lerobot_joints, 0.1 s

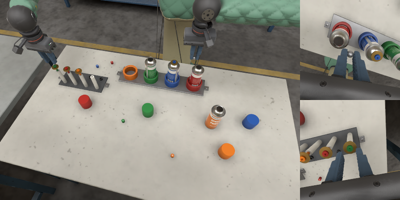R joints 106 86 -102 108 -88 93 -149, 632 -630 165, 0 0 -100, -15 -99 0, 26. L joints 95 33 -86 121 -85 93 -92, 609 7 207, 2 -1 -100, 0 -100 1, 13. Torso joints 650. Base. Camera 1180 -114 764, -52 -7 -85, -9 100 -3
{"right_j1.pos": 105.9, "right_j2.pos": 85.6, "right_j3.pos": -102.4, "right_j4.pos": 107.9, "right_j5.pos": -88.3, "right_j6.pos": 92.5, "right_j7.pos": -149.2, "right_grip.pos": 23, "left_j1.pos": 95.4, "left_j2.pos": 33.3, "left_j3.pos": -86.4, "left_j4.pos": 121.0, "left_j5.pos": -84.5, "left_j6.pos": 92.8, "left_j7.pos": -92.0, "left_grip.pos": 11, "t1.pos": 650.4, "forward.pos": 0.0, "left.pos": 0.0, "turn_left.pos": 0.0}

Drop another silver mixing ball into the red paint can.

{"right_j1.pos": 105.9, "right_j2.pos": 85.6, "right_j3.pos": -102.5, "right_j4.pos": 107.7, "right_j5.pos": -88.2, "right_j6.pos": 92.5, "right_j7.pos": -149.3, "right_grip.pos": 23, "left_j1.pos": 94.0, "left_j2.pos": 36.2, "left_j3.pos": -86.9, "left_j4.pos": 121.9, "left_j5.pos": -85.0, "left_j6.pos": 92.6, "left_j7.pos": -94.0, "left_grip.pos": 9, "t1.pos": 650.4, "forward.pos": 0.0, "left.pos": 0.0, "turn_left.pos": 0.0}
